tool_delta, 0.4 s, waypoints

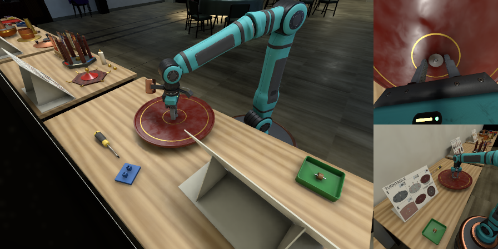R -73 540 682, 1 100 1, -14 1 -99, 43. Base. Camera 603, -1 67 74, 100 2 0

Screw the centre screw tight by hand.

R500500501499499373500 B500500500
